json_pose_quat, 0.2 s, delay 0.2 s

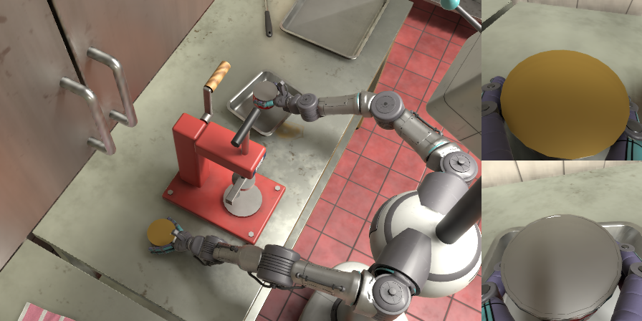R 593 -234 77, 91 -7 -41, -8 -100 0, 67, tips 0 -40 96, 8 38 97, -8 39 97. L 581 291 31, 91 16 -39, 17 -98 0, 83, tips 0 50 96, 8 -49 97, -8 -49 97. Camera 127 614 1403, 26 -41 -88, -83 -56 2
{"right": {"position": [0.593, -0.234, 0.077], "rotation": [0.023, 0.839, -0.032, 0.542], "gripper": 0.067, "thumb": [0.000, -0.040, 0.096], "index": [0.008, 0.038, 0.097], "middle": [-0.008, 0.039, 0.097]}, "left": {"position": [0.581, 0.291, 0.031], "rotation": [0.050, -0.831, -0.071, -0.550], "gripper": 0.083, "thumb": [0.000, 0.050, 0.096], "index": [0.008, -0.049, 0.097], "middle": [-0.008, -0.049, 0.097]}}

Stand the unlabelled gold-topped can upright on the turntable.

{"right": {"position": [0.593, -0.234, 0.052], "gripper": 0.052, "thumb": [0.000, -0.004, 0.090], "index": [0.008, 0.005, 0.092], "middle": [-0.008, 0.006, 0.093]}, "left": {"gripper": 0.073, "thumb": [0.000, 0.042, 0.096], "index": [0.008, -0.041, 0.097], "middle": [-0.008, -0.041, 0.097]}}
